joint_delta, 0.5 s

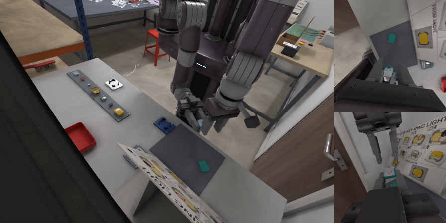R joints -52 43 67 70 -5 -90 0, 353 222 978, 54 84 0, 84 -54 0, 32. L joints 13 18 21 115 0 26 -135, 377 262 1020, 0 0 -100, 84 -54 0, 40. Torso joints 796. Base. Camera 752 311 1414, -60 -36 -72, -63 77 14

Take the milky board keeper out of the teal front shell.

R500500499500500501500468 L446466517548506474548500 B500500500
